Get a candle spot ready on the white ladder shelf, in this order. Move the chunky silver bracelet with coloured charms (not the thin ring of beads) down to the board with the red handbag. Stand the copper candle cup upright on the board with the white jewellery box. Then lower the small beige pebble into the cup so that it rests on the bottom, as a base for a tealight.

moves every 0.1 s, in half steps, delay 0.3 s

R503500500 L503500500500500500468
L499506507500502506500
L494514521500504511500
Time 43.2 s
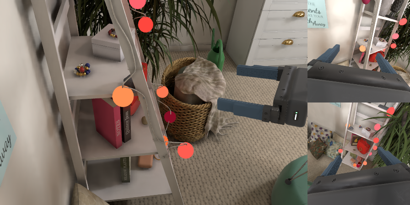C539 R619562508415537463449456574110e732636578 L539568350415521548549498587110e642667306

L487526537501504520500
L483534547502506527500
L482542554505506532500
L482546560505506535500
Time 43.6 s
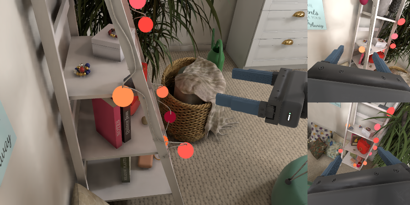C539 R619562508415537463449456574110e732636578 L537571354414514550551502586078e645671312

L486550561507502537500
L488552560511500535500
L489552558514498535500
L489554558517494535500
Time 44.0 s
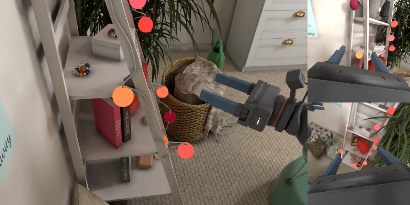C539 R619562508415537463449456574110e732636578 L533580366416491553552512585078e658682330

L490556554519490529500
L492554555522488526500
L494548547520486519500
L494540533517488511500
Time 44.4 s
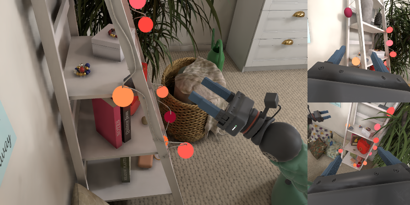C539 R619562509415537463449456574110e732636578 L530592379419465547545514588078e673688346

L495532526514490505500
L496528524513492504500e509498484
R501502499 L495528528516490501500
L488534536523486496500e492496479
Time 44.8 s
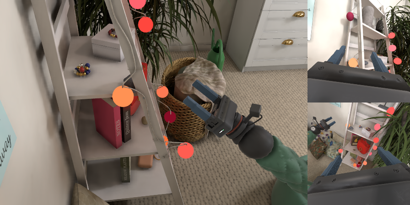C539 R619562509415537463449456574110e732636578 L528601387419452534536506593078e680689350

L484534546527482492500e478496477
L482532546526478486500e473502511
L479522552524476484500
L475516556515478478500
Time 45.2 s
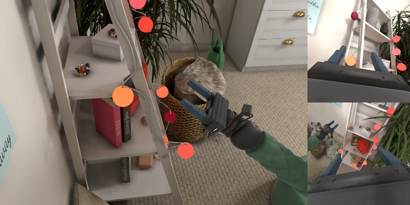C539 R619562509415537463449456574110e732636578 L526607395416450518526491596078e679689347

L471512560510480471500
R501500499 L471508557506484467500
L468504558502486466500
L465502558500490465500
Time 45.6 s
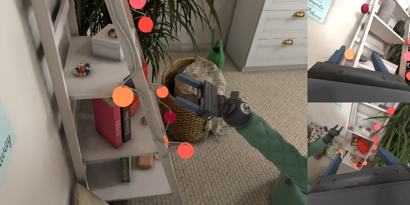C539 R619562509415537463449456574110e732636578 L520611407407462497507475597078e670690358

L464498559499494463500
L462494555496496463500
L456488552495498462500
L449486548493500463500
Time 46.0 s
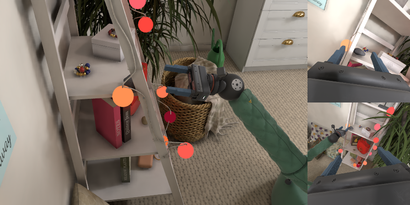C539 R619562509415537463449456574110e732636578 L513611419401487489492475596078e653688368

L442480544492502465500e400464565
L435476537490504464500e396454567
L425474531492504462500
L411480521493504466500
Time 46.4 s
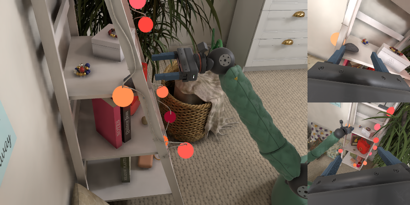C539 R619562509415537463449456574110e732636578 L502608430402513488486483597078e633682381

L401486511495504468500e395436544
L397492502495504470500e405434540
L398496500496504472500e412432535
L400498502496504475500e416430528
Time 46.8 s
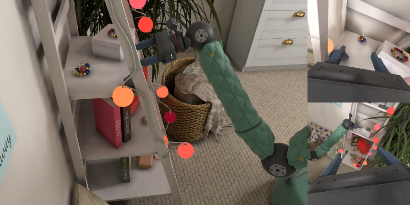C539 R619562509415537463449456574110e732636578 L483604435408537489485492599078e610670392

L408500504496504477500e426434523
L420506507498504482500e432438499
L434514506498504487500e441450475
L453526500498502493500e465472476
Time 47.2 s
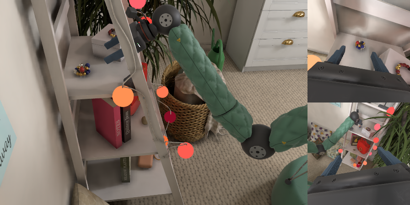C539 R619562509415537463449456574110e732636578 L461603436416554490487498599078e592655398

L472528498
L489516500501500499500
hold
L501500499
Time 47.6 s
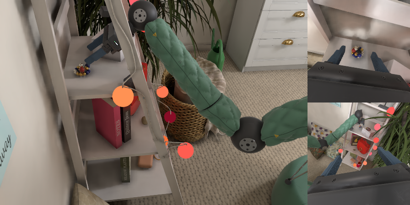C539 R619562509415537463449456574110e733636578 L450608437420560491489500599078e584648394

hold
hold
L501500499
hold
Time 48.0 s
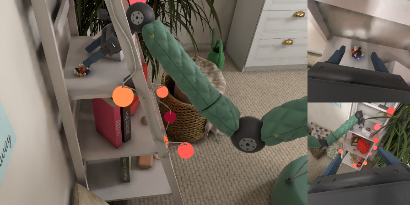C539 R619562509415537463449456574110e732636578 L450608437421560491489500599078e584648394

L503500497
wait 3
L490512502500492494500
L477526501500484492500
L473540499501488493500
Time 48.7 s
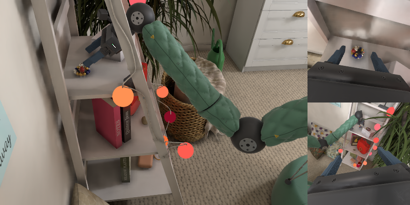C539 R619562509415537463449456574110e732636578 L450608437421560491489500599078e584648394

L477546495
L483542495
L487532496
L493518499
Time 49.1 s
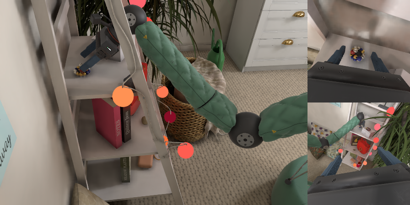C539 R619562509415537463449456574110e732636578 L445616437424564486481500598078e582646396

Le503500508
hold
hold
L501500499500498500460
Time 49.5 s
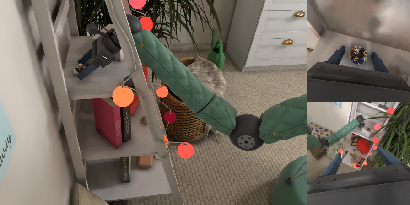C539 R619562509415537463449456574110e733636578 L443620436424564486481500598078e583647396

L501500499500498500460
L501498499500500500460
L501500499500500500460
L501500499500500500490
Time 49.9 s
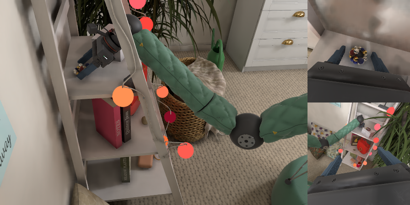C539 R619562509415537463449456574110e733636578 L443620436425564485481500598066e583646397

L501500501500500500490
L501500499499500501490
L501500499
hold
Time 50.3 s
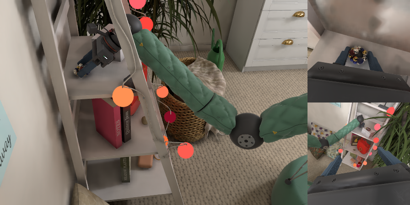C539 R619562509415537463449456574110e733636578 L443620436425564485481500598054e583646397

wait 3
L513480501
L528462499501502501500
L551450496
L572450494503502503500e523524496
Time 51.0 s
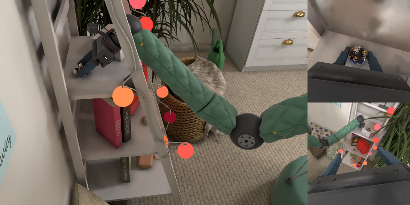C539 R619562509415537463449456574110e733636578 L443620436424564485481501598054e583647396

L593456497502502504500e534536496
L602468500502504504500e541542495
L606480507502504504500e546544492
L608490511500504503500e551546493
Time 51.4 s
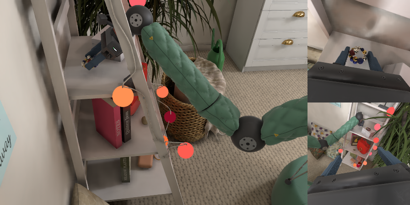C539 R619562509415537463449456574110e733636578 L455610436423562487483499598054e587652395

L607504515499504504500e554546493
L608514519499504504500e559548493
L609524518500504503500e565548490
L604534515499504501500e569548485
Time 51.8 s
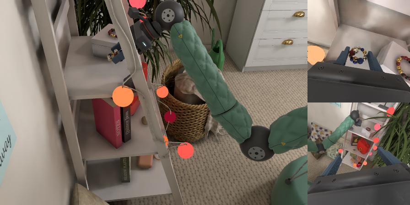C539 R619562509415537463449456574110e732636578 L477606438421560490486498599054e598661393

L592554513500504500500e574548479
L581572507499504499500e578550475
L561588502499504499500e578546469
L540602499500502497500e575540464
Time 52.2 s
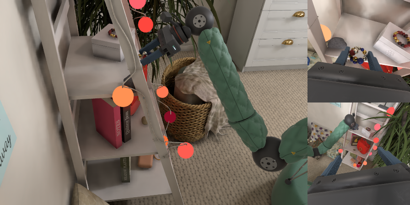C539 R619562509415537463449456574110e732636578 L500611442419558492489498599054e613672390

L520606494500500497500e565530463
L510612490498500496500e558526464
L498610487500500494500e550522467
L494610486e544518470
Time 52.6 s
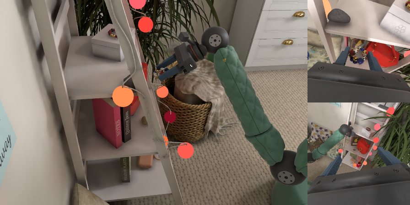C539 R619562509415537463449456574110e732636578 L511631442420559494491499600054e629681382

L491612486500498497500e542516470
L491610486500498497500e537512475
L490606485500498497500e532510478
L491606483500498497500e528508479
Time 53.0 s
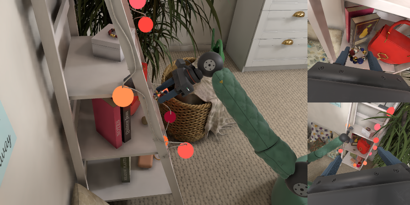C539 R619562509415537463449456574110e732636578 L510655440421562493491499600054e639685375

L491598486e525506482
L490586488e518504487
L493572490e513504493
L493564490501498499500
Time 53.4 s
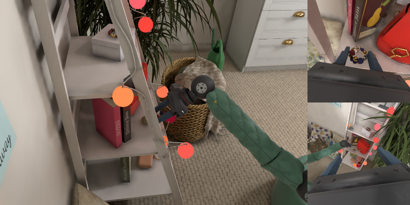C539 R619562509415537463449456574110e732636578 L508678437423563491489500599054e646687371

L494546495
L494532497500500500500
L499516499
hold
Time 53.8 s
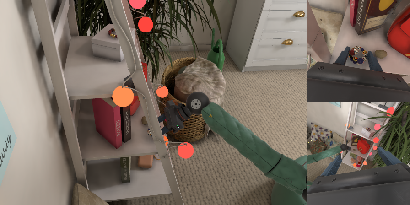C539 R619562509415537463449456574110e732636578 L506692435423564491488500599054e648687369

L500500500
hold
hold
hold
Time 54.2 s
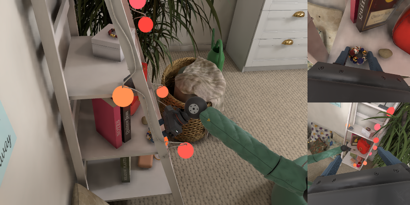C539 R619562509415537463449456574110e732636578 L505695435423564491488500599054e648687369

L501500499500500500514
hold
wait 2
L508494500
L523480502
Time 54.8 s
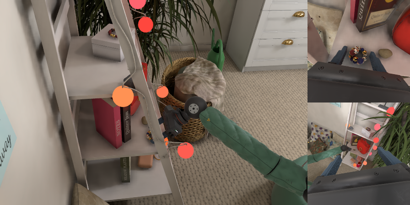C539 R619562509415537463449456574110e732636578 L505695435423564491488500599068e648687369

L545474507500502500500
L568478512501504499500e545510493
L580502520501508499500e558510491
L577536529500512497500e559508484
L561566538500518497500e545506479
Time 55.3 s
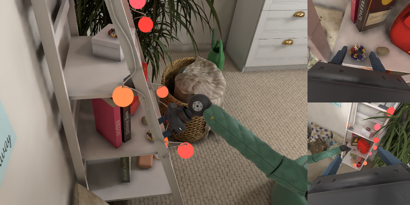C539 R619562509415537463449456574110e732636578 L512691436423564492490500599068e654689368

L535584550500522497500e519502482
L513594553500524497500e497500486
L495590555499524499500e479496494
L485594554499524499500e467494497
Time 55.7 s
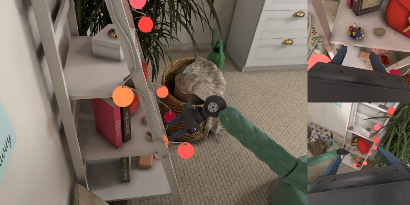C539 R619562509415537463449456574110e732636578 L527700443424565500500500600068e663690364

L479592552501524499500e462494500
L476592546503522500500e458494504
L472592548503522500500e452492510
L466592548503520500500e445488517
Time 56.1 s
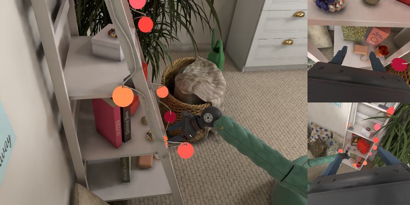C539 R619562509415537463449456574110e732636578 L525720455426566512517501598068e657689363

L460588548504518498500e439486527
L455580548506516497500e430482536
L445572553505516494500e419476545
L445552561505516491500
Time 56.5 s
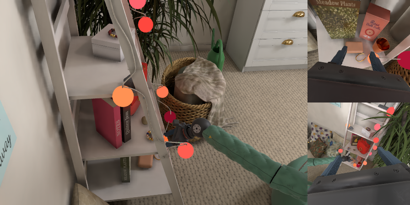C539 R619562509415537463449456574110e732636578 L519740465429566524532499595068e647687367

L450528571502518489500
L463502575498520487500
L475486573497522489500e397450521
L485490560497518492500e410452517
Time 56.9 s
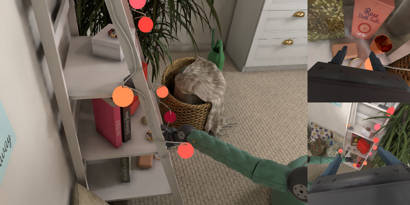C539 R619562509415537463449456574110e732636578 L508754478435568535543494590068e628681377

L487506540498512493500e431460520
L491512527e454472523
L495508511
L499502501
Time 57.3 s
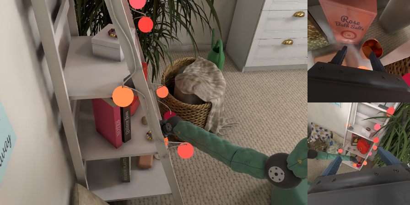C539 R619562509415537463449456574110e732636578 L503753492445573541554493584068e611671381

hold
hold
L500504503499498499460
L499510504499496499500
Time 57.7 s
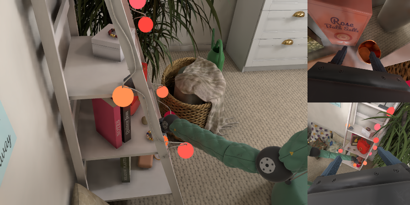C539 R619562509415537463449456574110e732636578 L501754494447574542555492583068e608670382

L496516507499496499500
L492522506499496499500
L488526510
L488530510
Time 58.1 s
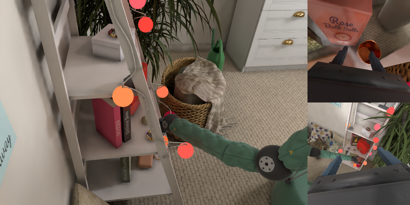C539 R619562509415537463449456574110e732636578 L501756495447574541554492584042e608669386

L489530509
L489524509
L494514503
hold
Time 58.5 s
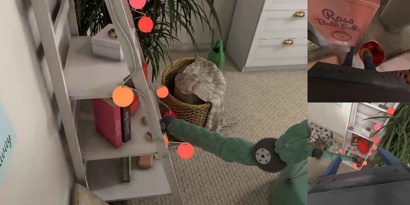C539 R619562509415537463449456574110e732636578 L498762497447575540552492585028e606667394

hold
hold
L500500500500500500472
hold
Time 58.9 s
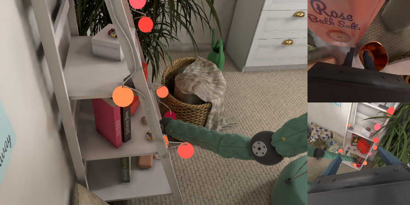C539 R619562509415537463449456574110e732636578 L497764498447575540552492585028e605666396

hold
hold
hold
hold
hold
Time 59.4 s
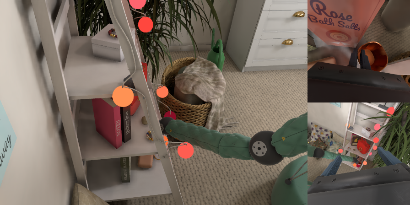C539 R619562509415537463449456574110e733636578 L497764498447575540552492585007e605666396

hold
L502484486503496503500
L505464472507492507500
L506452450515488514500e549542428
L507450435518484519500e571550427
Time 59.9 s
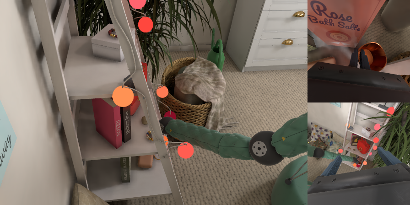C539 R619562509415537463449456574110e732636578 L497763498447575540552492585007e606667394

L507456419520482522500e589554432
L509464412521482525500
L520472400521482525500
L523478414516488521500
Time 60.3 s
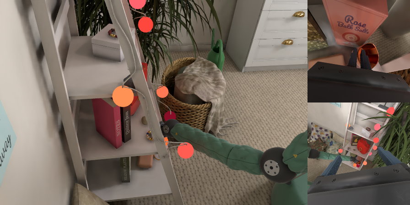C539 R619562509415537463449456574110e733636578 L499753486436565541545489589011e619677378

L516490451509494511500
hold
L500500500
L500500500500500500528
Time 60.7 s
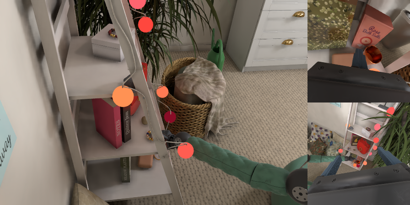C539 R619562509415537463449456574110e732636578 L502748468423550541538483591000e637684369

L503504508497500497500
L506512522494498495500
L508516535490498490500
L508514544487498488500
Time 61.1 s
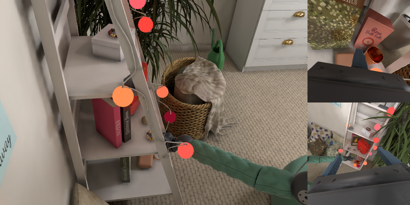C539 R619562509415537463449456574110e732636578 L502748468423549540537483591000e637684369

L504510542485500486500
L500506541485500486500
L491510533488500489500e469486542
L488516527494500492500
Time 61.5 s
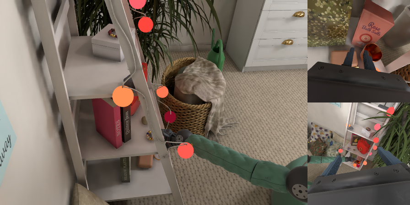C539 R619562509415537463449456574110e732636578 L504751476426558535535488593028e632682376

L489514514
L495506506499500499500
hold
hold
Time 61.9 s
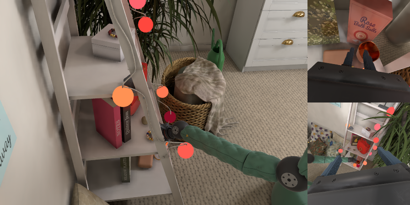C539 R619562509415537463449456574110e732636578 L502753482431565531534492594028e627680383

L500504500
L493516502
L486530506
L480536509
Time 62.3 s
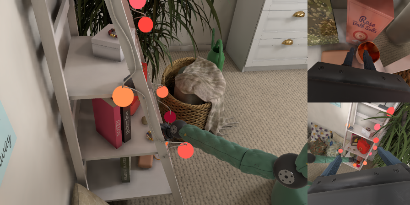C539 R619562509415537463449456574110e732636578 L501754483431566531534492594028e626680384

L478534509
L480530506
L487522505
L493512504
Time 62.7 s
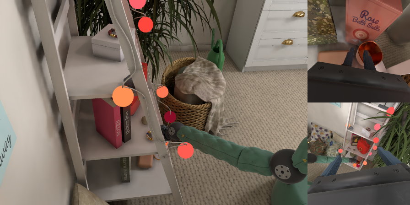C539 R619562509415537463449456574110e732636578 L498760484431566531534492594028e622677391

hold
L500502500
hold
L501500499500500500472
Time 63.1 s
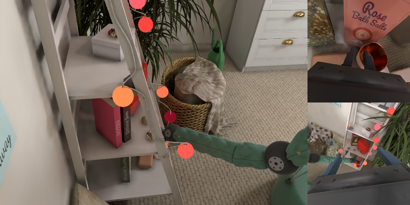C539 R619562509415537463449456574110e732636578 L495764485431566531534492594028e620675394

hold
hold
hold
hold
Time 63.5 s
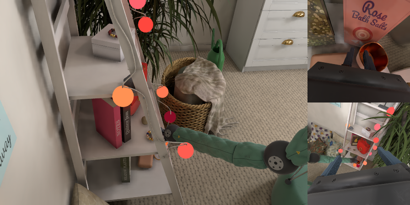C539 R619562509415537463449456574110e732636578 L495764485431566531534492594010e620675394

hold
L503482491503498503500
L508460483506498508500
L513444468513496515500e557530457
